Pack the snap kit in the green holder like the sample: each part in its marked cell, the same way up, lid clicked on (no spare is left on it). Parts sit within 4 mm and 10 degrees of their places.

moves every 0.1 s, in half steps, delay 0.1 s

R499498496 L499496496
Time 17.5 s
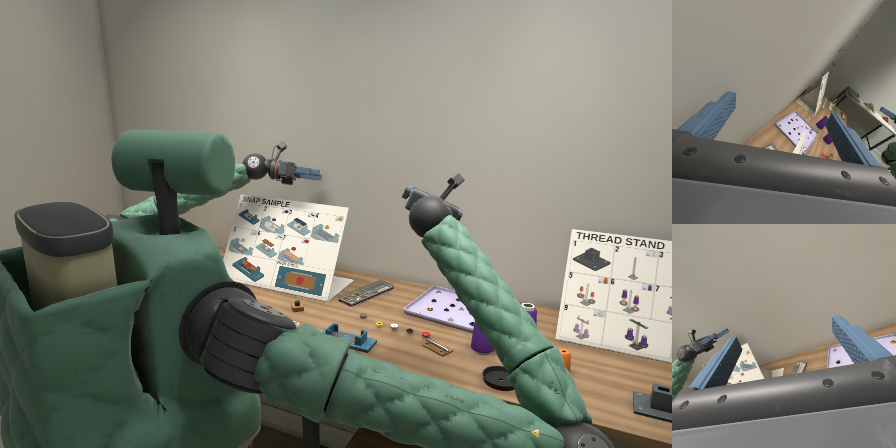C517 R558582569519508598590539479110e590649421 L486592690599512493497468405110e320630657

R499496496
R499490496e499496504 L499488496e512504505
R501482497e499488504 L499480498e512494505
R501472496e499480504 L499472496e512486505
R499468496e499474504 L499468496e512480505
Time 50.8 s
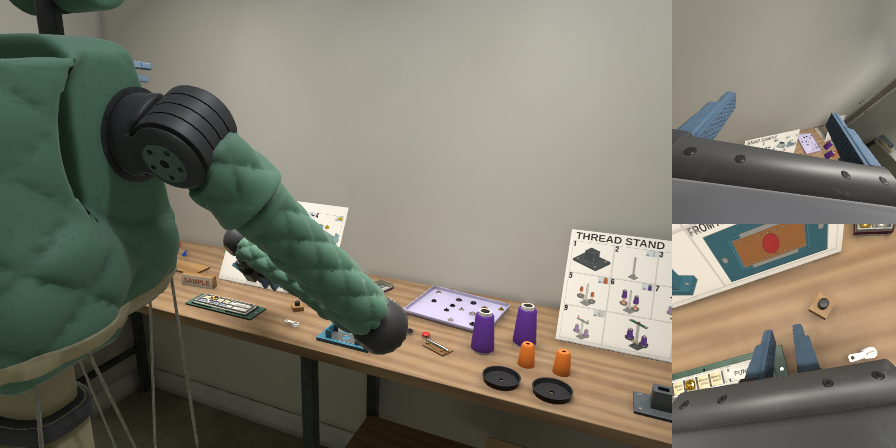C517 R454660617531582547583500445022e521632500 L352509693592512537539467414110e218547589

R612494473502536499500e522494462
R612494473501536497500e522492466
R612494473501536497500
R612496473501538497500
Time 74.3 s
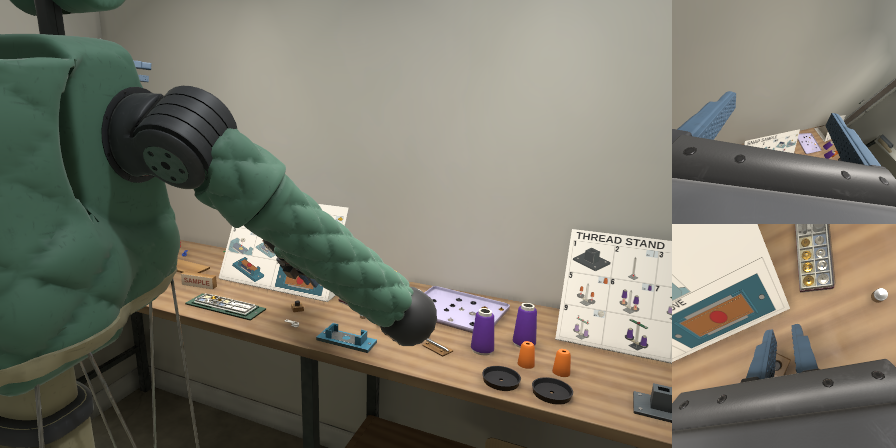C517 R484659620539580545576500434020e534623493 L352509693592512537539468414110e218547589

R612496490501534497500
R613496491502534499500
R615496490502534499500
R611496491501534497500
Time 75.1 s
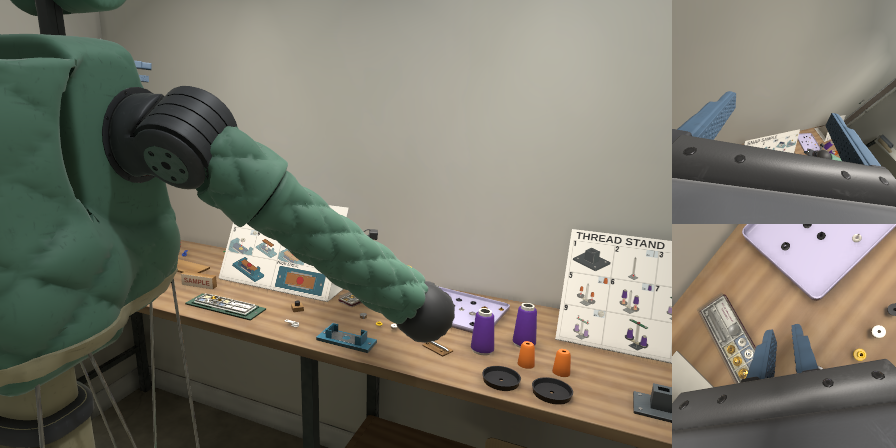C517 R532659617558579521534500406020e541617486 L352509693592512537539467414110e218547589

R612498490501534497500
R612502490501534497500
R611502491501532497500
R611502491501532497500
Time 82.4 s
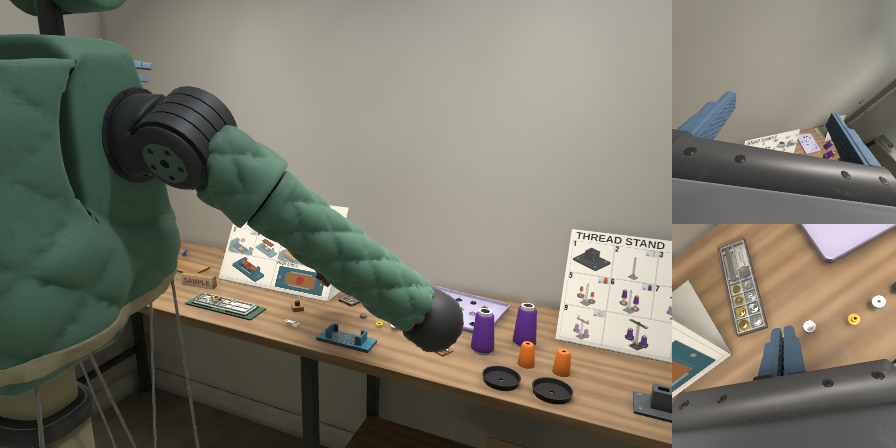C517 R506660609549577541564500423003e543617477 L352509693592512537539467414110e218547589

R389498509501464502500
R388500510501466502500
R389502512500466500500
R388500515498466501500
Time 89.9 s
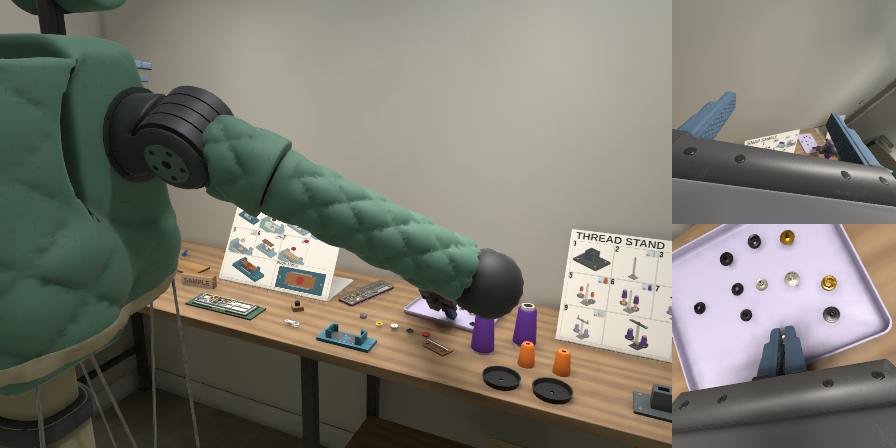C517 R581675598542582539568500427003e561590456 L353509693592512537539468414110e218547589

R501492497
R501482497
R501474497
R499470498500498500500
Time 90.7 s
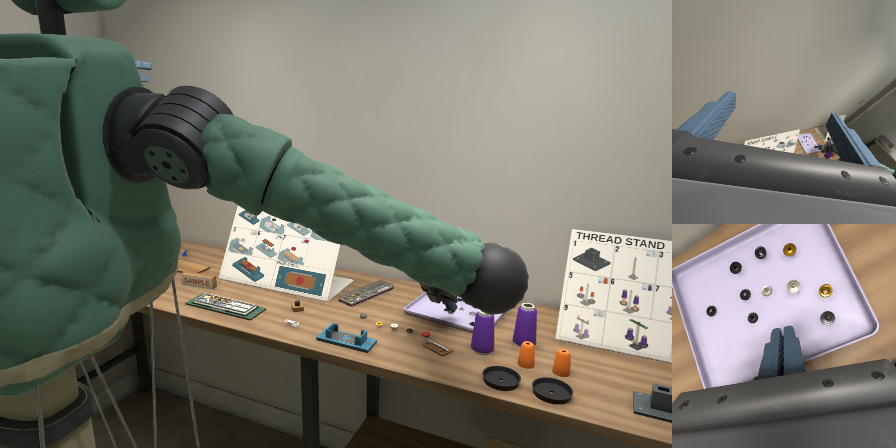C517 R581669598541582539569500427003e562587455 L352509693592512537539468414110e218547589

hold
hold
R475492501500498500500
R449488504500496500500
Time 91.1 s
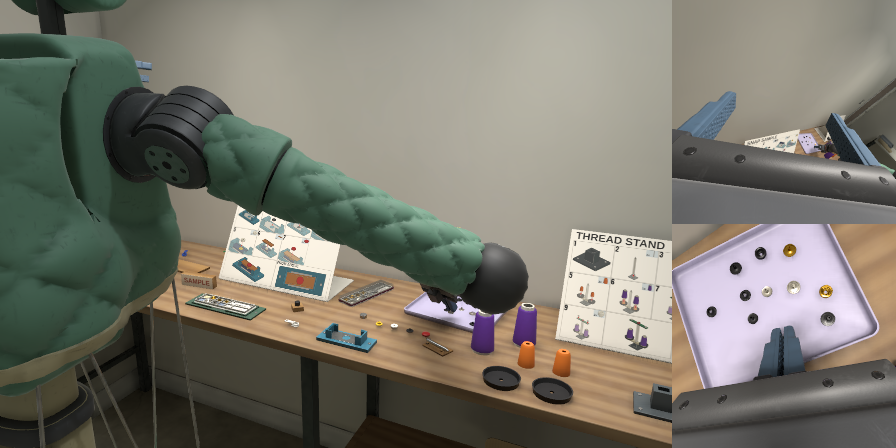C517 R581669598541582539569500427003e562587455 L353509693592512537539467414110e218547589

R422482509500494500500
R403480513500490500500
R394478514500488500500
R393478515498488501500
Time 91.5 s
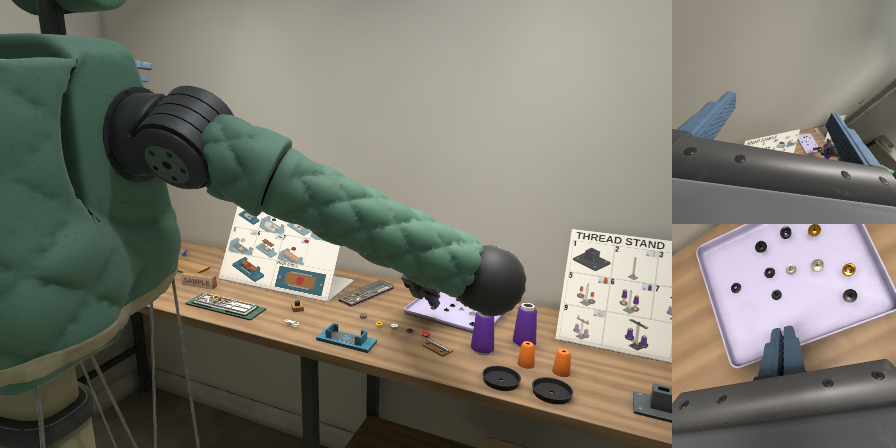C517 R566666600539582541572500431003e562589456 L353509693592512537539468414110e218547589

R393482515498488501500
R393486515501486502500
R390488514501484502500
R395488511498486501500
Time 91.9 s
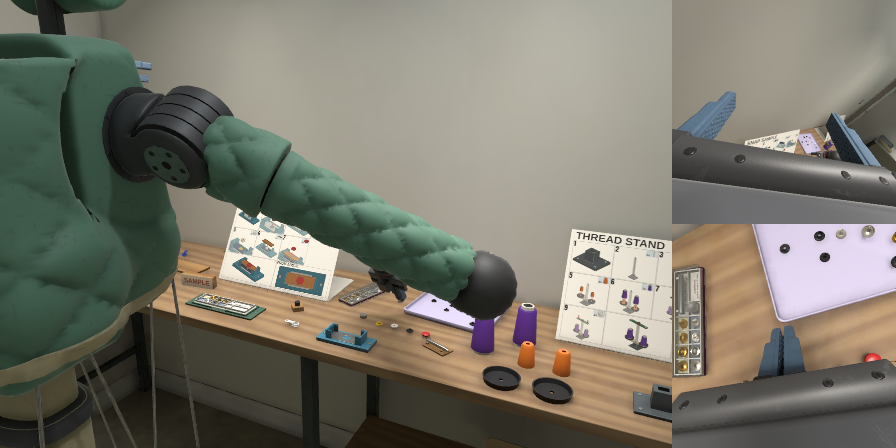C517 R542663604535583544578500438003e560593460 L352509693592512537539467414110e218547589

R388490515498486501500e477542539
R394492514500484500500
R392494513500484500500
R392494513501484502500
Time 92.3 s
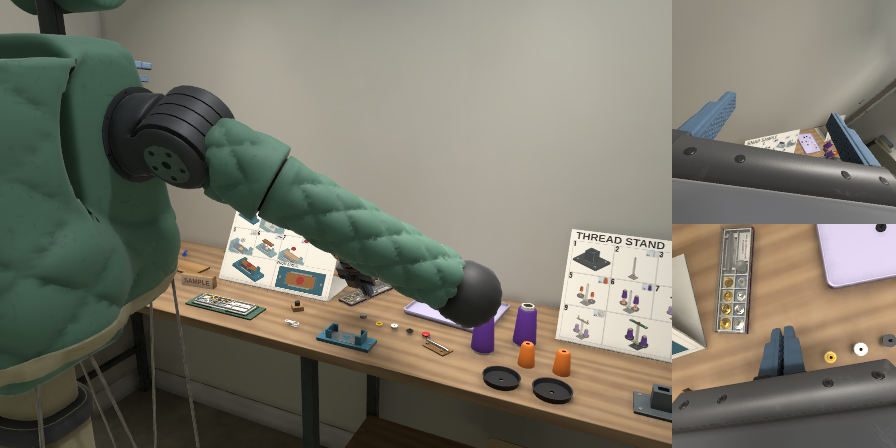C517 R519661607530583547585499447003e556600467 L352509693592512537539467414110e218547589

R393494515499484503500
R393496515498484501500
R392496513500484500500
R392496513500484500500
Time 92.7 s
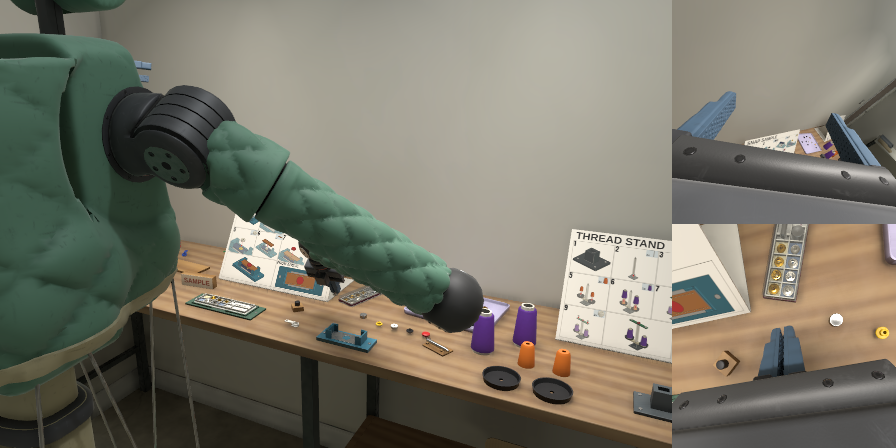C517 R496660610524584550590500457003e550607476 L352509693592512537539467414110e218547589

R393498512501484502500
R390498514499484503500e453544558
R392500513498484501500
R390502514500484500500
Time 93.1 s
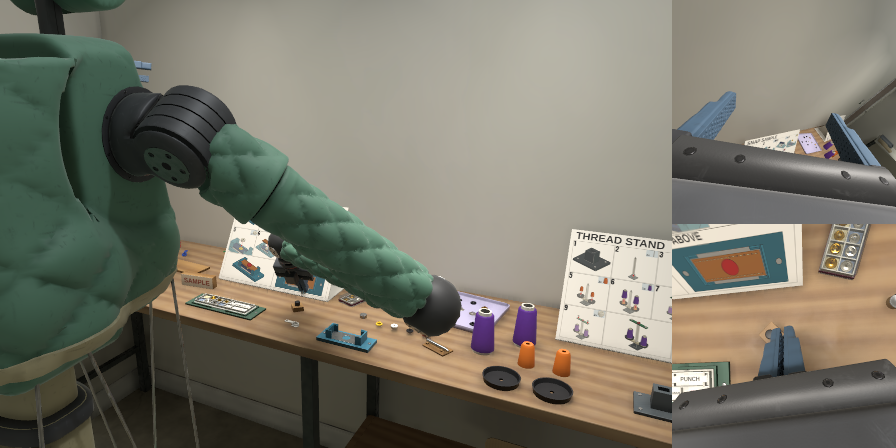C517 R472660614517584552595500468003e542615487 L352509693592512537539467414110e218547589

R390502514500486500500
R389504512500486500500
R392506513500486500500
R393508512500488500500
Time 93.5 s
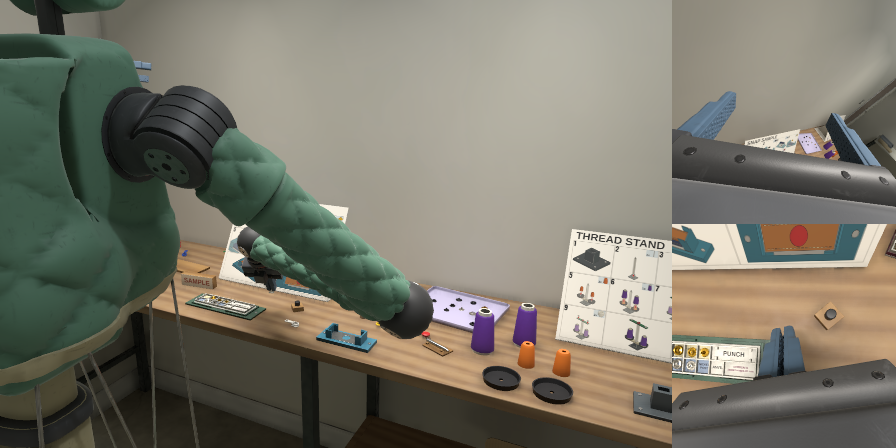C517 R448661617512584553598499479003e532623499 L352509693592512537539467414110e218547589

R393512512500488500500e433534556
R398516512499488503500e431534552
R406518509499490503500e435528547
R420520510500492500500e441522542
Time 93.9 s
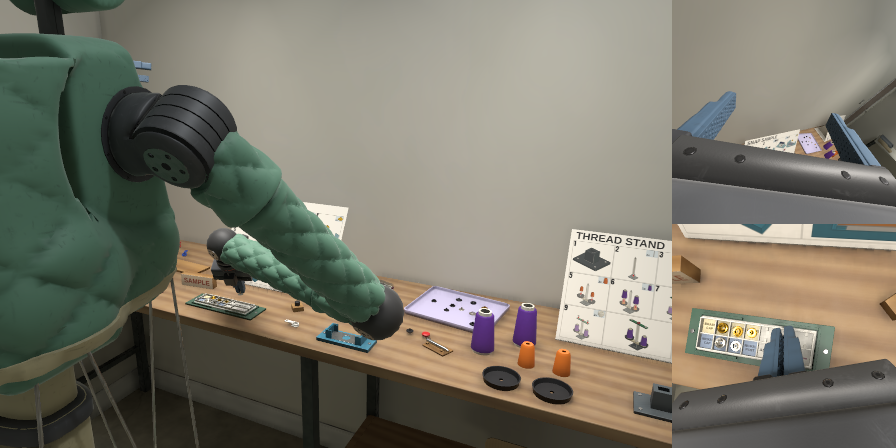C517 R425664620507584553599500488003e518630511 L352509693592512537539467414110e218547589

R443526506
R470532501
R492526498
R501522497
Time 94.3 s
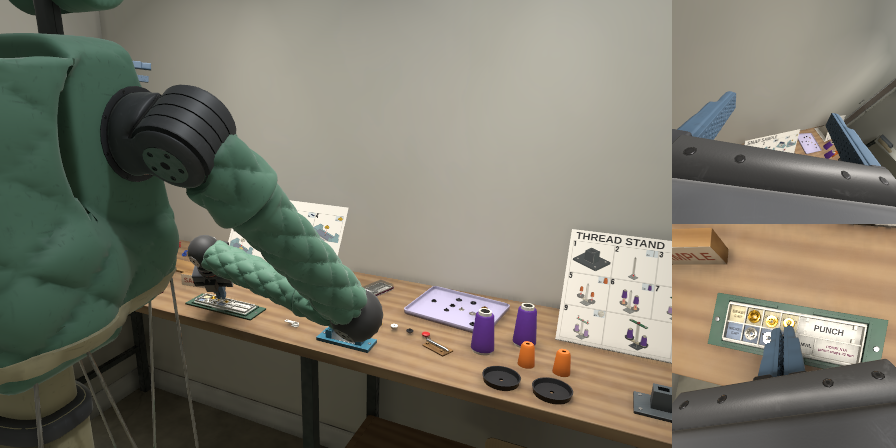C517 R412670622505584553600499491003e509634515 L352509693592512537539467414110e218547589

hold
R501502497
hold
hold
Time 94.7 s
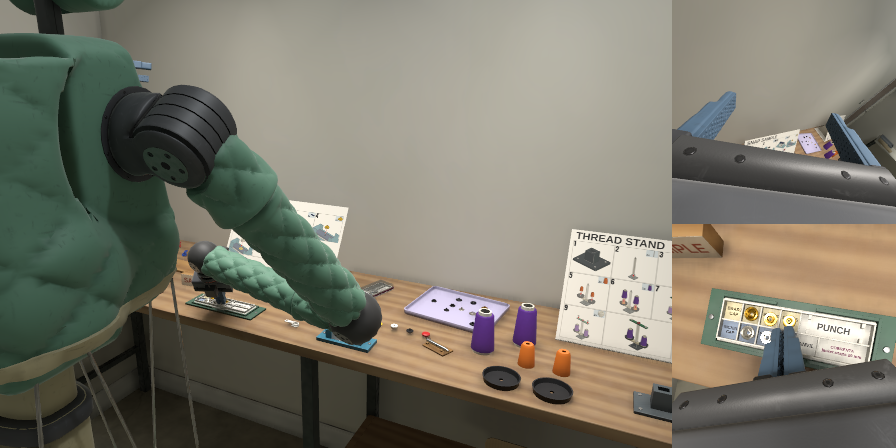C517 R412674622505584554600500491003e509634515 L352509693592512537539468414110e218547589

R501498497500500500518
hold
hold
hold
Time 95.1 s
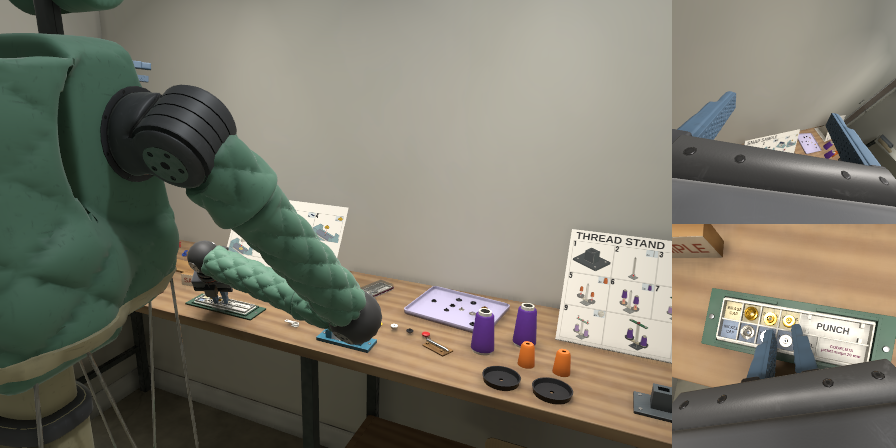C517 R412673622505584553600500491021e509634515 L352509693592512537539467414110e218547589

R502496499
R506478499
R518458499
R551452496501504502500
R585462494503508501500
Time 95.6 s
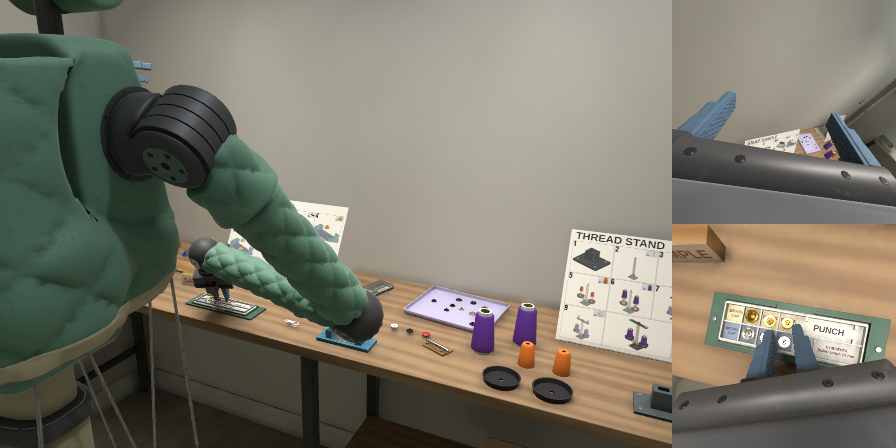C517 R414670622505584553600500491021e511633515 L352509693592512537539467414110e218547589

R604472495502508499500e557474466
R609478496500510500500
R611480495500512500500
R606484495502510499500
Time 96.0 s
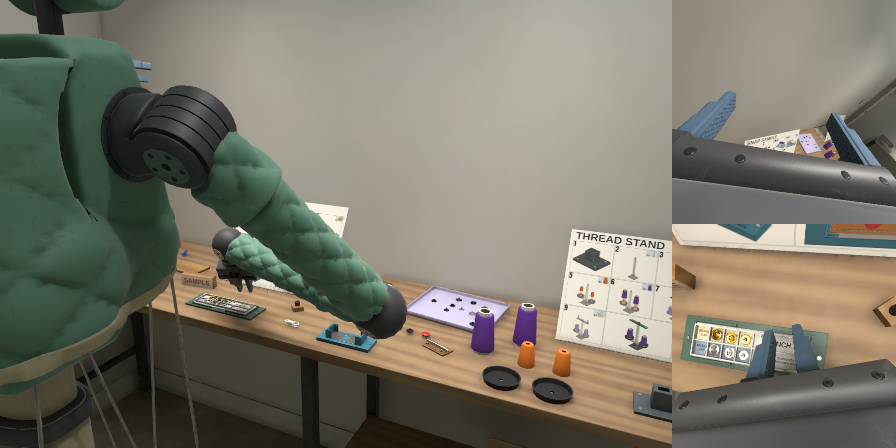C517 R434663621508584554599500485021e523627508 L353509693592512537539468414110e218547589

R608486494502512499500
R610488493500512500500
R610488493502512499500e541472460
R613490494502514499500
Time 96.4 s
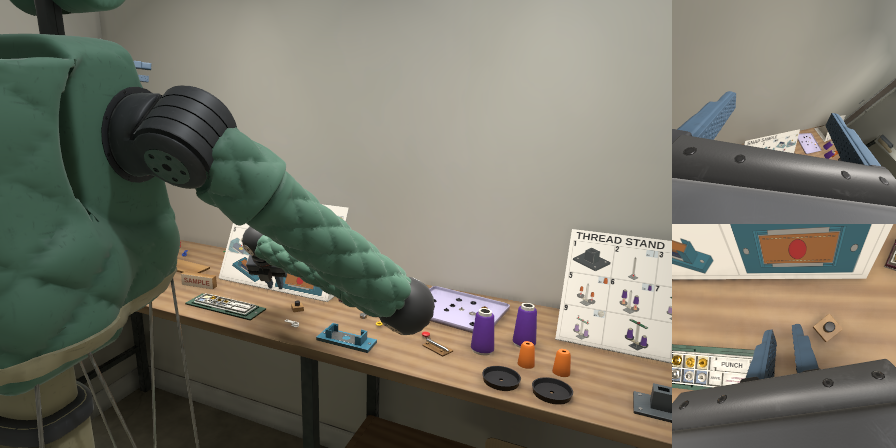C517 R457661621513584553597500477021e535619498 L352509693592512537539467414110e218547589

R610492493502514499500
R611492495502514499500
R608496494502514499500
R613496494502514499500
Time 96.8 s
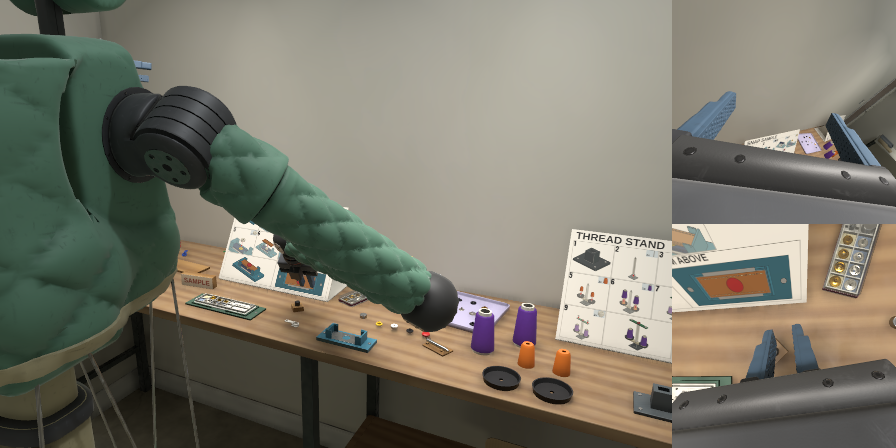C517 R480659620518583553595500467021e544612488 L352509693592512537539468414110e218547589

R612496492500514500500
R610496493500514500500
R608496494502514499500
R610496493502514499500e517480474
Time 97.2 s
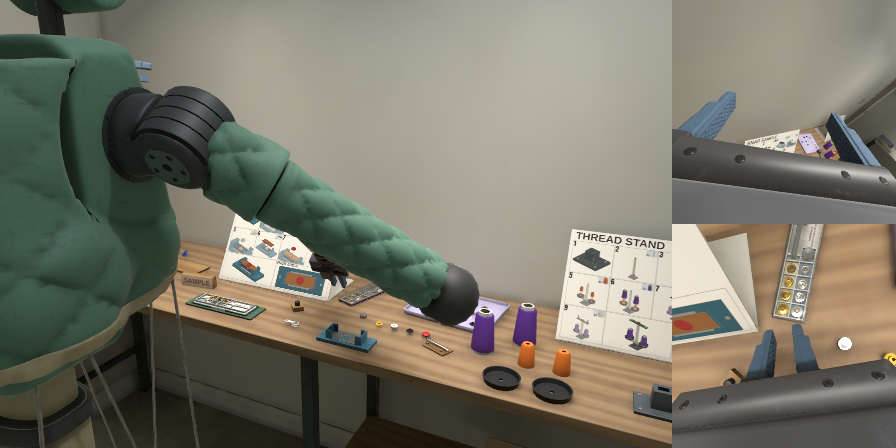C517 R504659619524583551591500458021e551605480 L352509693592512537539467414110e218547589

R610498493502514499500
R610498493502514499500
R610498493502514499500
R608500494502514499500
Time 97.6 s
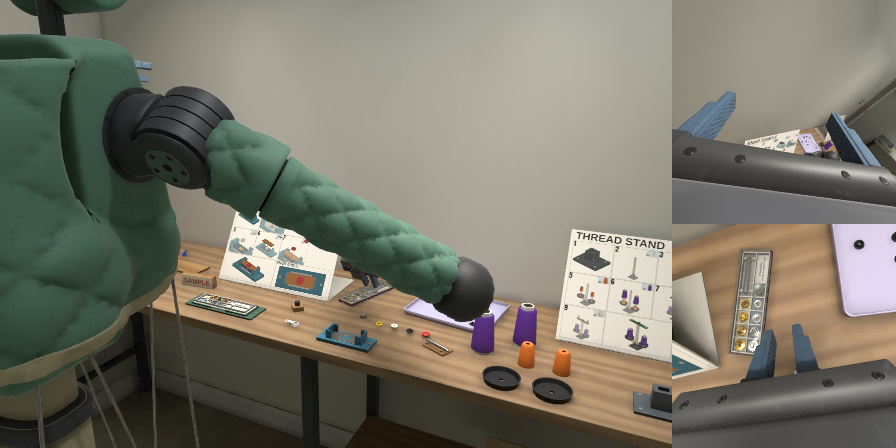C517 R528659618529582549586500449021e556599473 L352509693592512537539467414110e218547589

R610502493502514499500
R610502493502514499500
R610500493502514499500
R610502493502514499500
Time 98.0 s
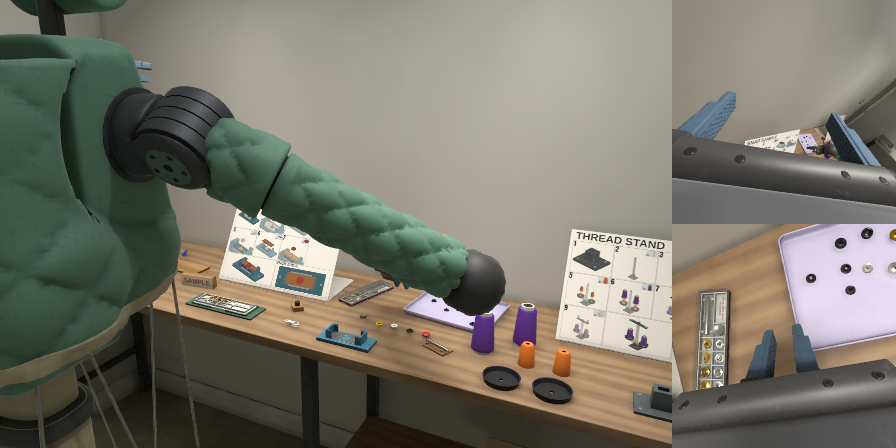C517 R551660617535582546580500440021e559595470 L352509693592512537539467414110e218547589

R605506494502512499500
R610508493502512499500
R608508494502512499500
R610510493501512497500
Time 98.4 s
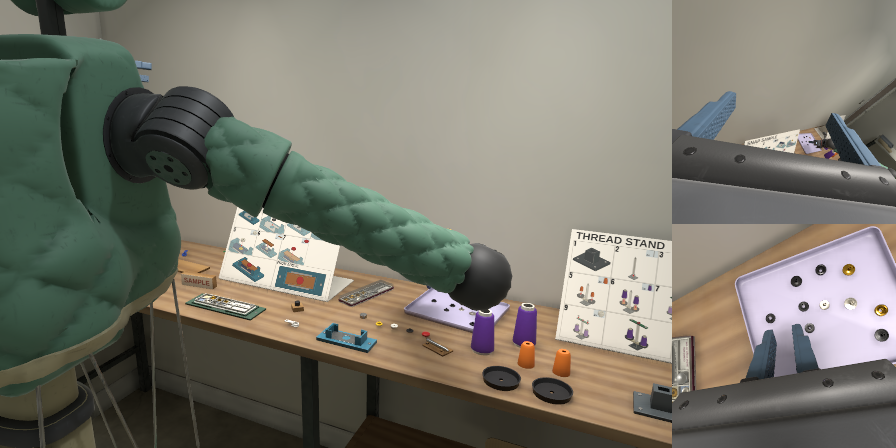C517 R574662616539581543574500433021e560591468 L352509693592512537539467414110e218547589

R610512493499510498500
R605516494500508500500
R592516495502508499500
R575516493502508499500
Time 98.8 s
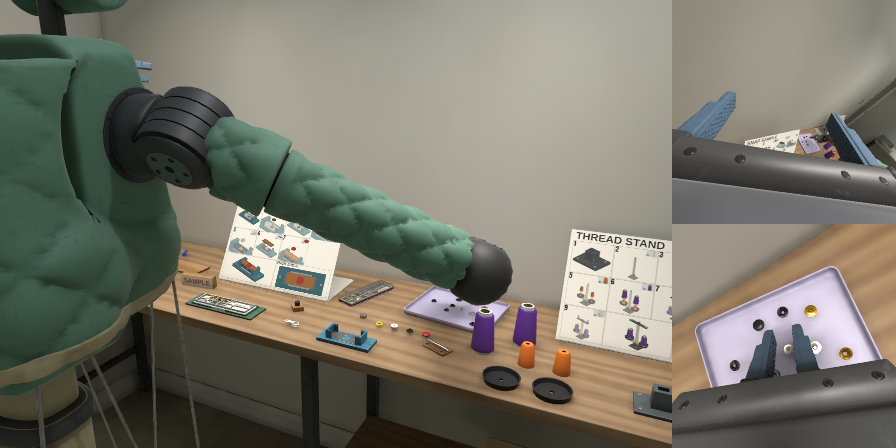C517 R597665616543581540569500427021e561590471 L353509693592512537539467414110e218547588

R548518495
R528522497
R511514498
hold
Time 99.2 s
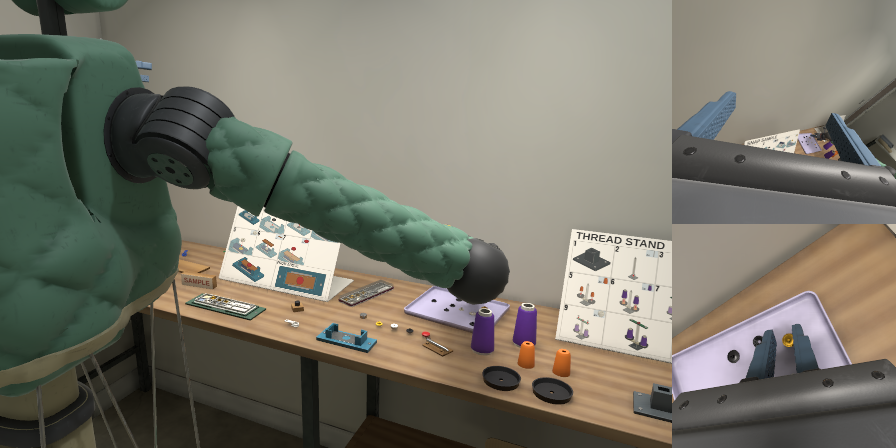C517 R609669615544581539566500425021e560591474 L353509693592512537539468414110e218547588

hold
hold
R501510497
R501522497
R499524498
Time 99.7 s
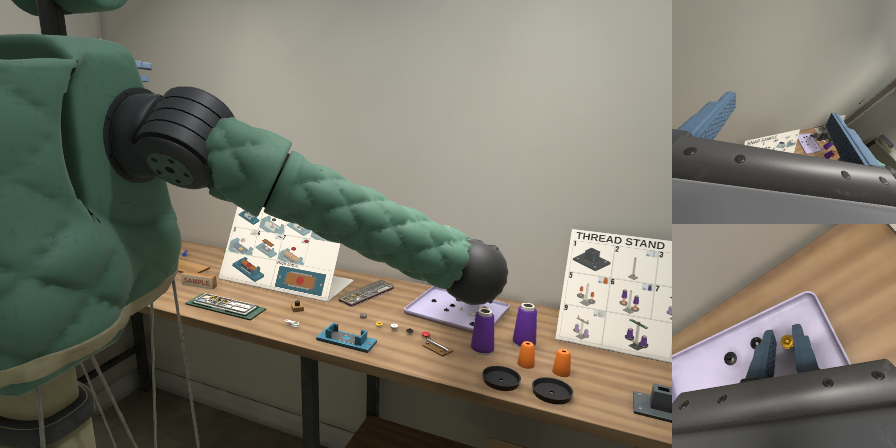C517 R610671615544581539566500425021e560592474 L353509693592512537539468414110e218547588

R497516499
hold
R501500497
hold
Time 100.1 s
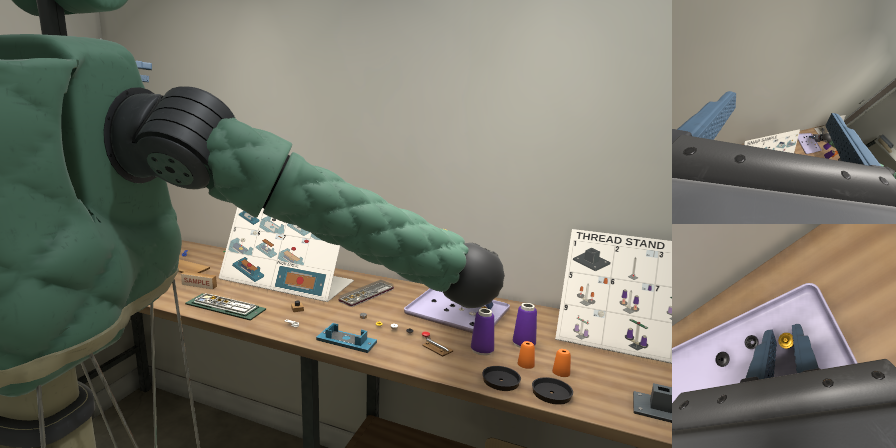C517 R609675615544581539566500425021e559594475 L353509693592512537539467414110e218547588

hold
R499498498500500500479
hold
hold
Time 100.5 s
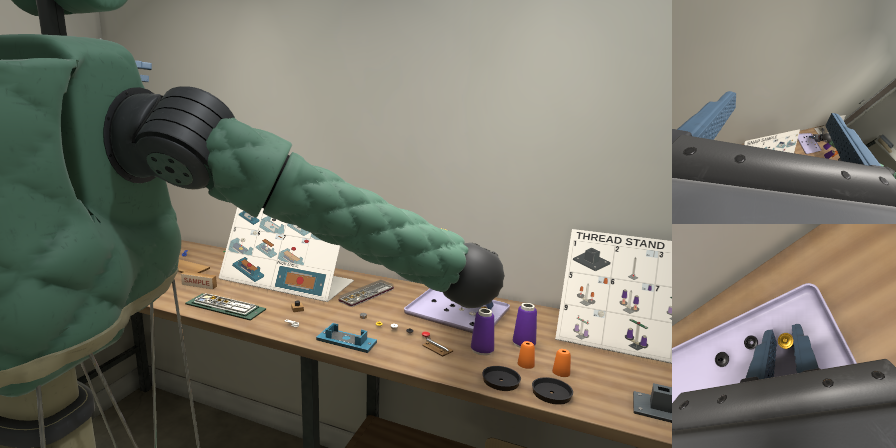C517 R609675615544581539566500425015e559594475 L353509693592512537539468414110e218547588

hold
R501496497
R501486497
R501476497
R499470498
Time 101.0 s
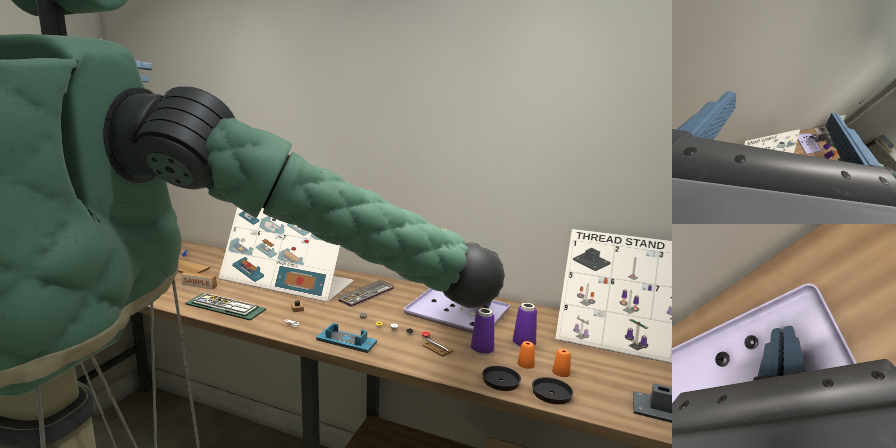C517 R609674615544581539566500425003e559593475 L353509693592512537539467414110e218547588

R499470498502500499500
R501480497
hold
hold
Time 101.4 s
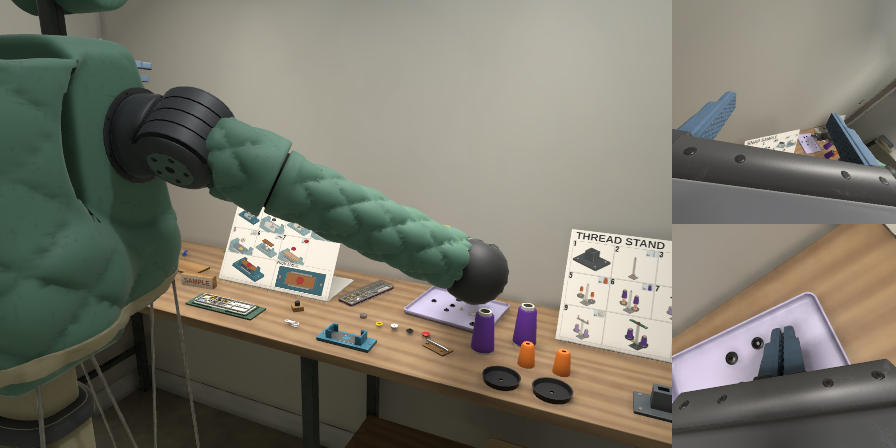C517 R609669615545580540566500425003e560591473 L353509693592512537539468414110e218547588

hold
R475494494500498500500
R448488491500494500500
R423484487500492500500
R404482487500490500500
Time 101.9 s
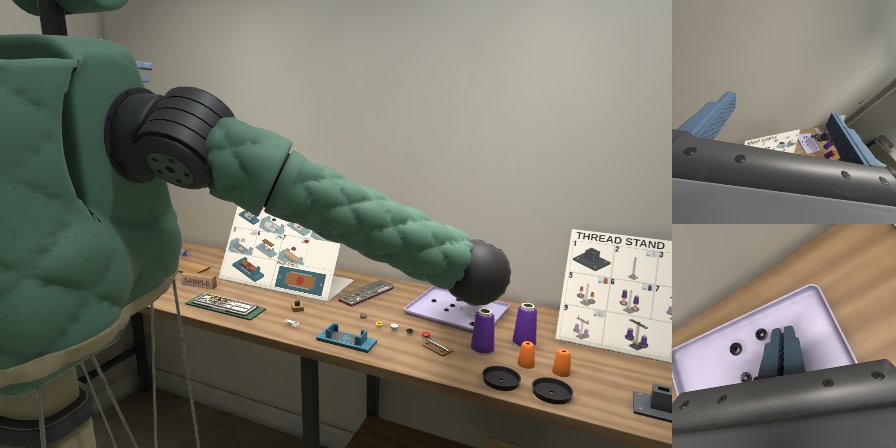C517 R604668614544580540568500426003e561591471 L353509693592512537539467414110e218547588

R393482484498486501500
R391484485499486503500
R393484488501486502500e495510487
R389484489500484500500e492514491
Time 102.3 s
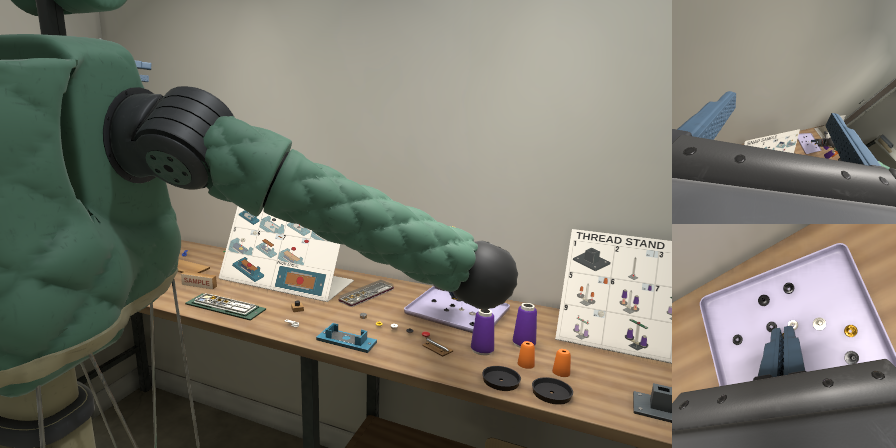C517 R583665612540580544574500433003e561589464 L352509693592512537539468414110e218547588

R391486492498484501500
R392488494499484503500
R387490497501482502500
R388490499500482500500
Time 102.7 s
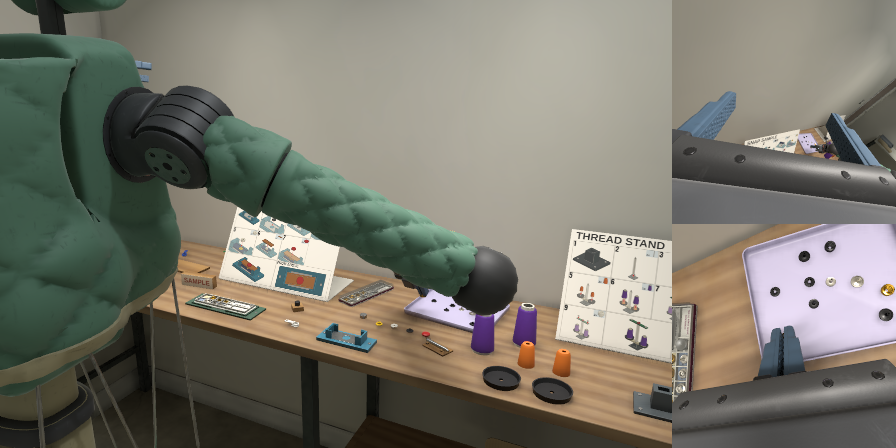C517 R559662610535581548581500441003e561591462 L352509693592512537539467414110e218547589

R390490502498482501500
R393492503498482501500
R389492505501482502500
R387494506501482502500
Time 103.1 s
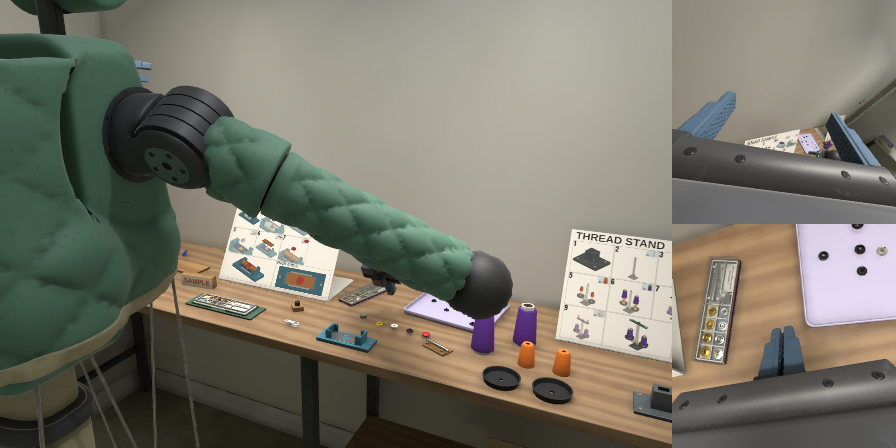C517 R536661611528581551588499453003e559594464 L352509693592512537539467414110e218547589

R392494506500482500500
R392494506498480501500
R390496507498480501500
R392496510500482500500
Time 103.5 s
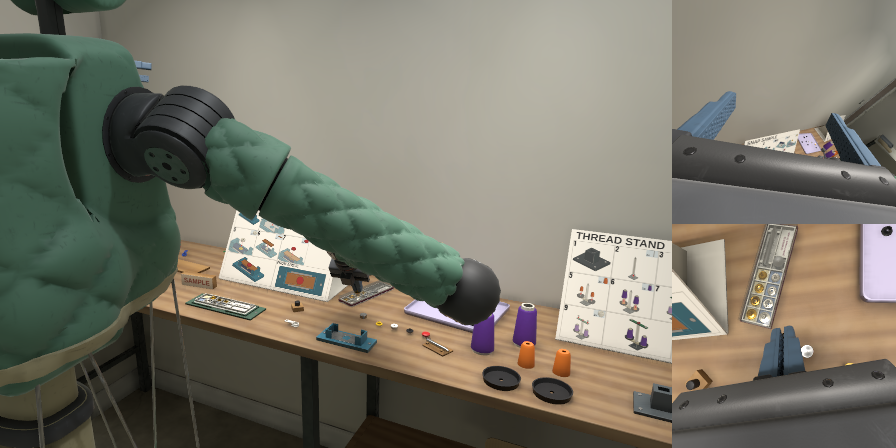C517 R511660612520581555594500465003e556600470 L352509693592512537539467414110e218547589

R388498510501480502500e469540546
R389498509499480503500e467540547
R391498508498480501500
R390496511500482500500
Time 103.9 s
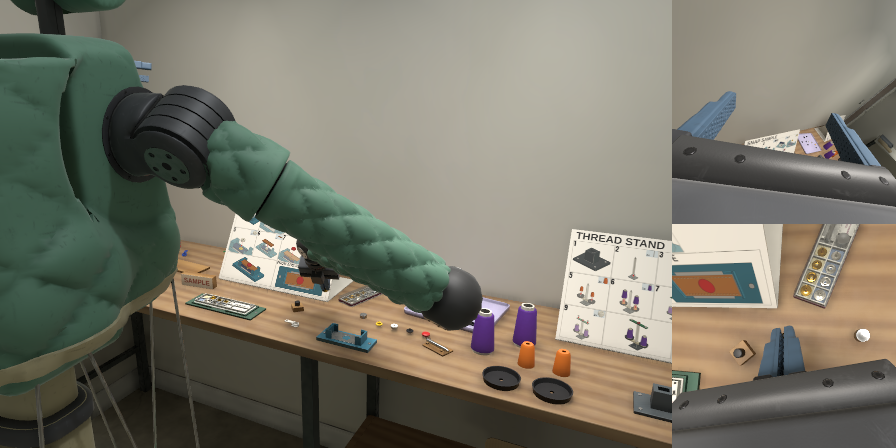C517 R488660615512582556598500479003e550607478 L352509693592512537539467414110e218547589

R392498513500482500500
R392500513500482500500
R391498516500482500500
R394500516500482500500e451536563
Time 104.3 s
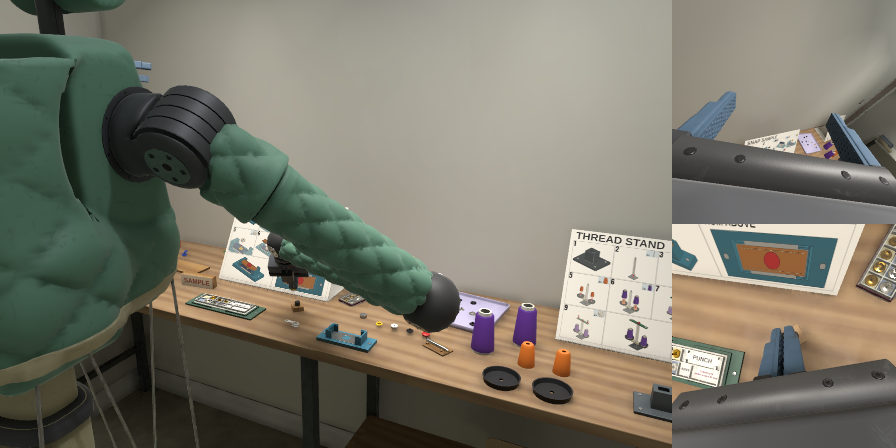C517 R464660618505582557600500492003e543614490 L352509693592512537539467414110e218547589

R395502518500482500500e447536564
R391504520498484501500
R393502523498484501500
R394504525501484502500
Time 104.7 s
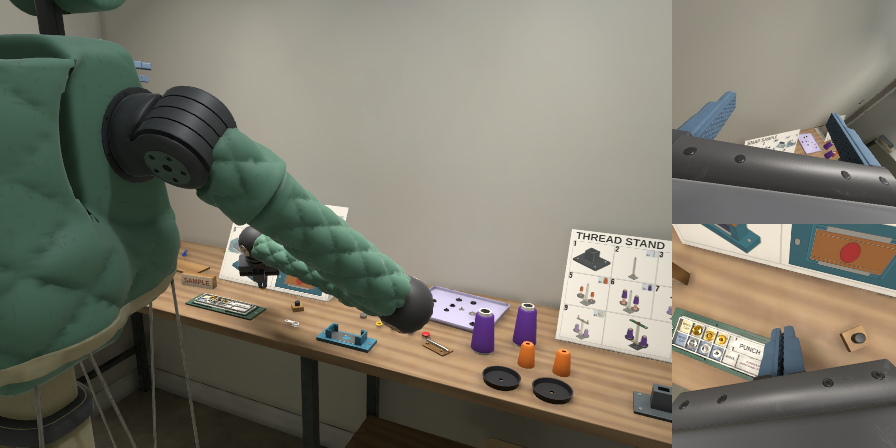C517 R441661623497582557600500505003e532621503 L352509693592512537539467414110e218547589

R396508529501486502500
R394510530500486500500e428526568
R396510533500486500500e424524568
R400514531500488500500e426518564
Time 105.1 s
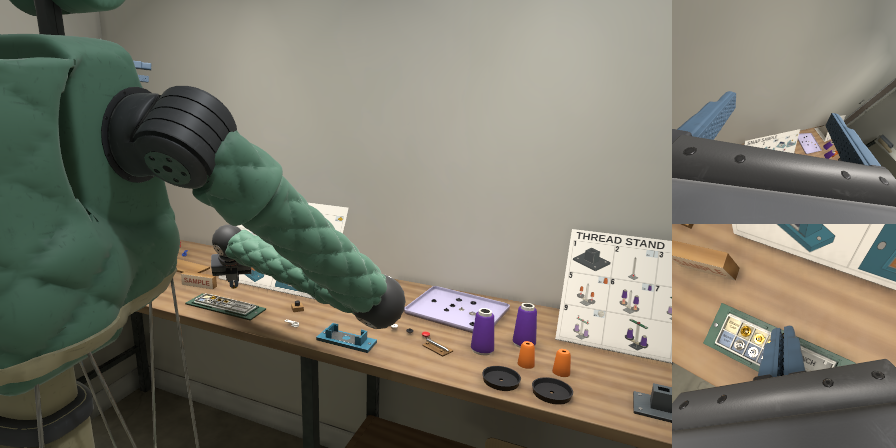C517 R418663629491582556599500516003e519626517 L352509693592512537539467414110e218547589

R416516526500490500500e436514554
R434518518500492500500
R463526508
R487526501
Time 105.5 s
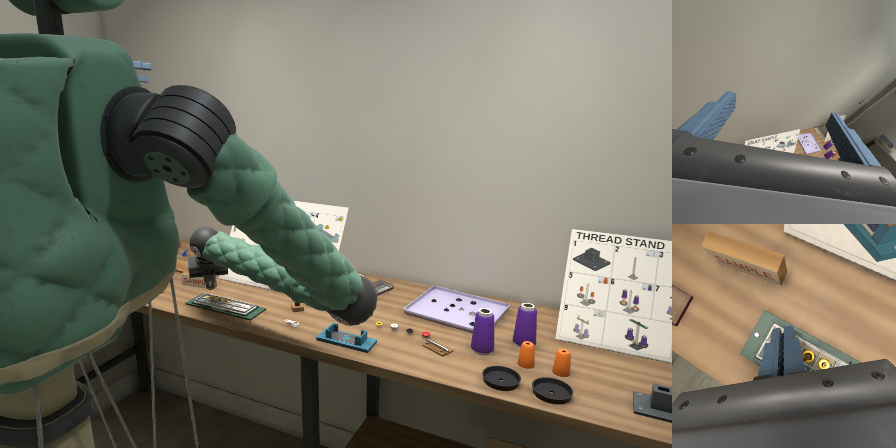C517 R400667635487583555597500524003e506629527 L352509693592512537539467414110e218547589

R499516498501500502500
hold
hold
hold
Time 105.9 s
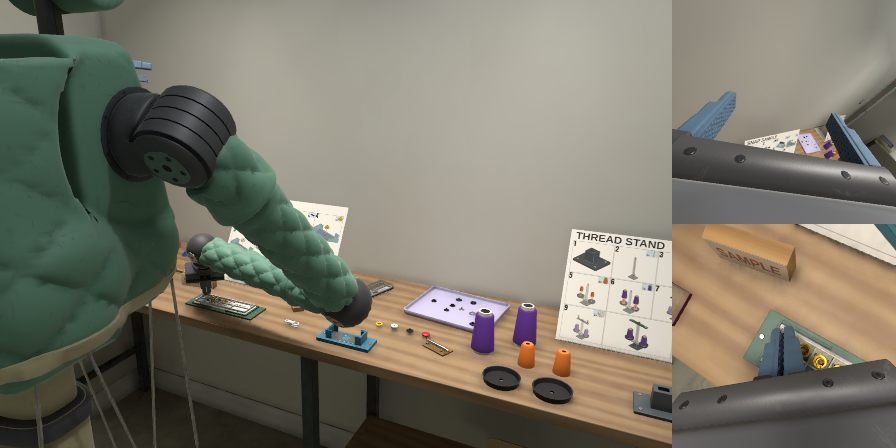C517 R398671636486582555597500524003e505630527 L352509693592512537539468414110e218547589

R499504498
R499508498
R501506497
hold
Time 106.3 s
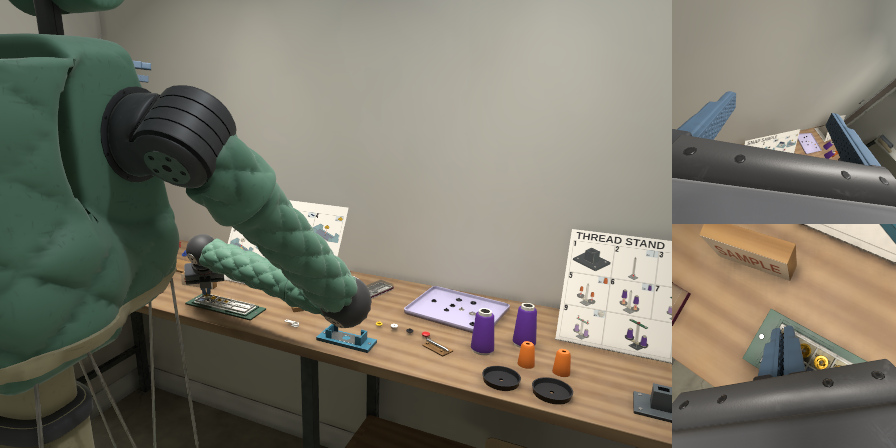C517 R398672636486582555597500524003e504631527 L352509693592512537539467414110e218547589

hold
hold
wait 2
R499496498500500500518
hold
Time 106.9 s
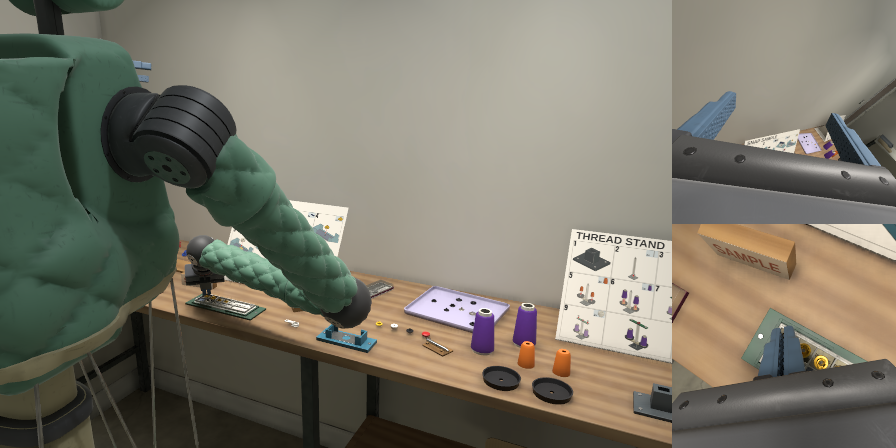C517 R398673636486582555597500524003e504631527 L352509693592512537539467414110e218547589

hold
hold
R505486497
R511464496
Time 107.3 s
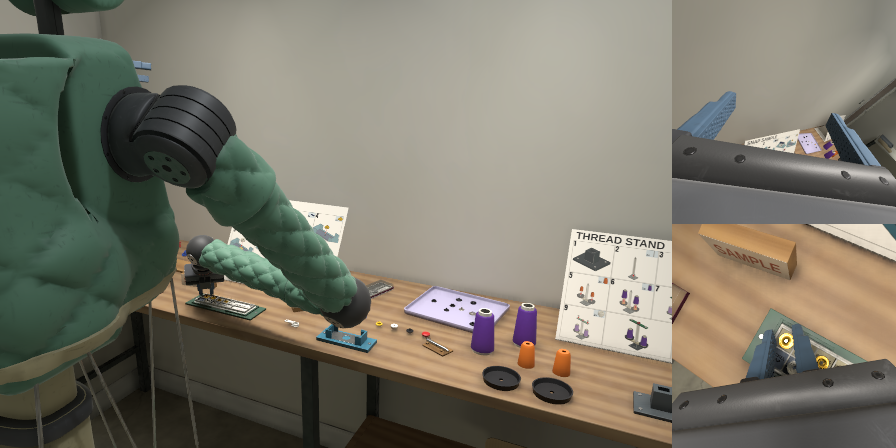C517 R398673636486583555597500524021e504631527 L352509693592512537539467414110e218547589

R535454493500504500500
R572460488500510500500e541486478
R599472483500512500500e554486461
R607476481500512500500e558480457
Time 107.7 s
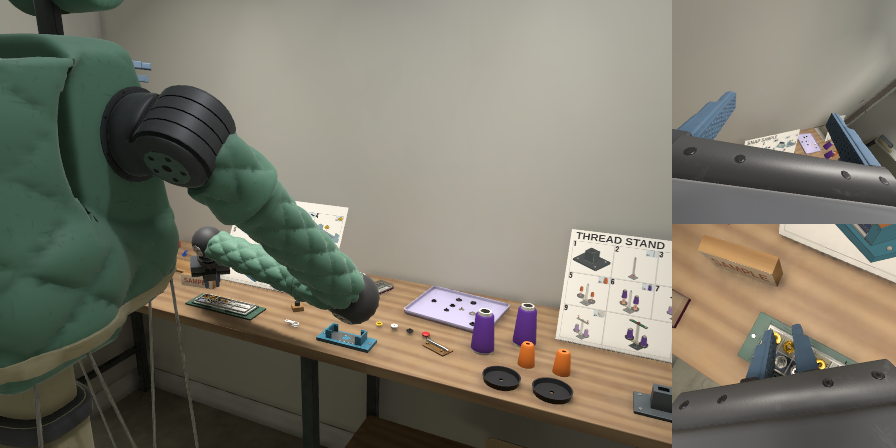C517 R406665635488583555598500521021e510628525 L352509693592512537539467414110e218547589

R610478482502514499500e558478457
R610484482502516499500e557478455
R611486483500518500500e554478454
R614486484500518500500e550476452
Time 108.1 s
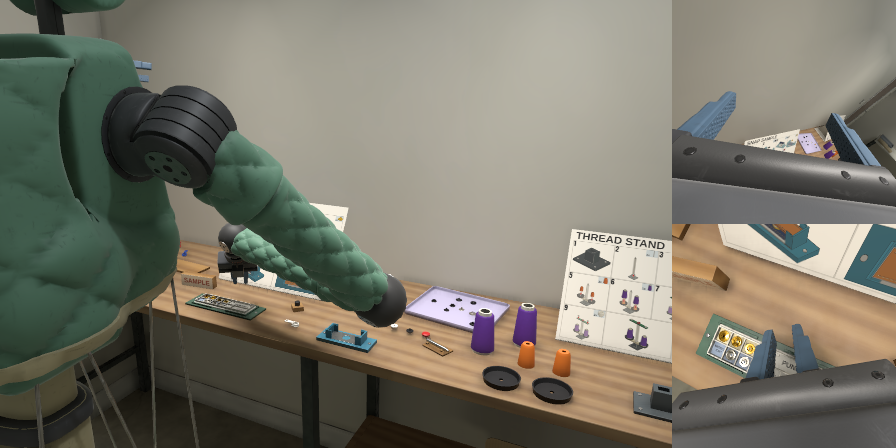C517 R428661631494582557599500511021e524624514 L352509693592512537539468414110e218547589

R613488482500518500500
R607492481500518500500
R611494483502518499500
R610494482502518499500
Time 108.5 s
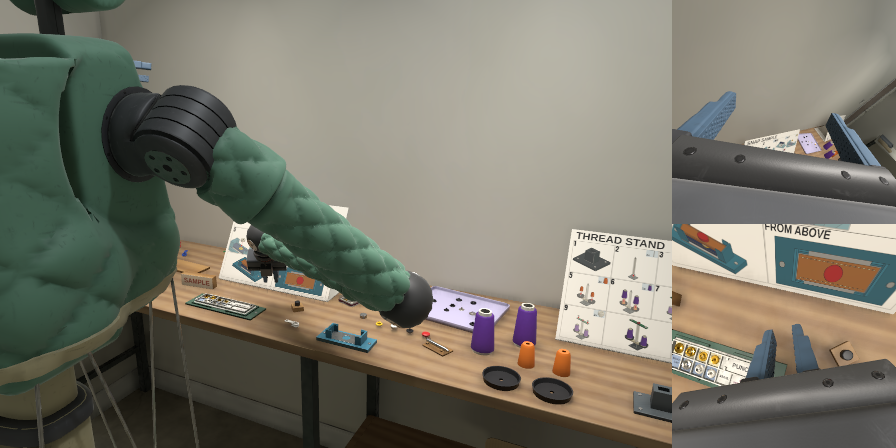C517 R452659628501582557600500497021e535618502 L352509693592512537539467414110e218547589

R612494481500520500500e534478452
R612496481500520500500e531478454
R613496482500520500500e530476457
R613496482500520500500
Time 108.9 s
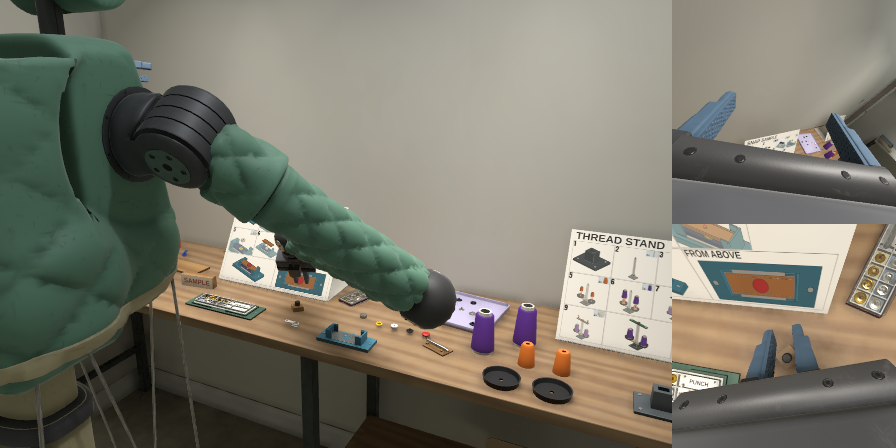C517 R476659625509582556599500483021e544612490 L352509693592512537539467414110e218547589

R612498481502520499500
R612498481502520499500
R612498481500522500500
R612498481500520500500
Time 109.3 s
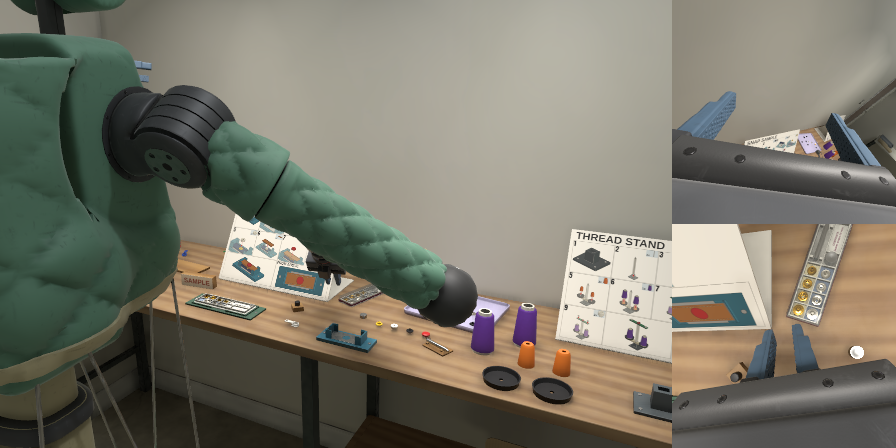C517 R500659621518582555595500469021e551606480 L352509693592512537539467414110e218547589

R613500482502520499500
R610500482502520499500
R613500480499520498500
R612500481500520500500e511484480
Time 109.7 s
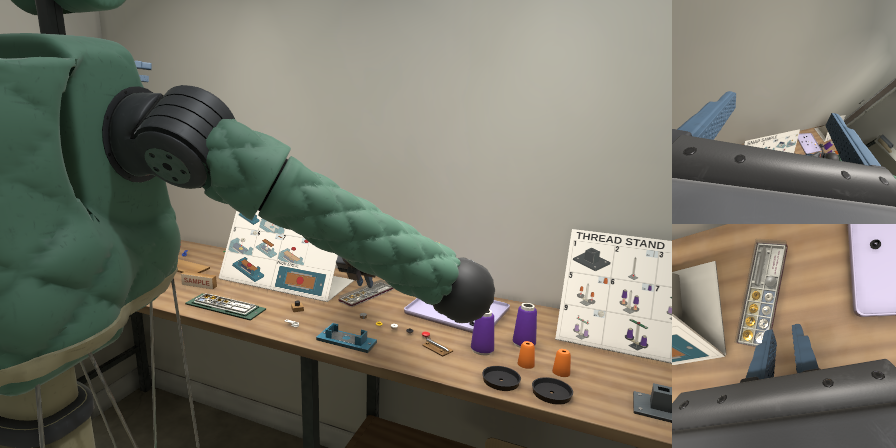C517 R524659618526582552589500455021e556599472 L352509693592512537539467414110e218547589

R612502481500520500500e508488482
R609504480500518500500
R612506481501518497500
R612508481502518499500
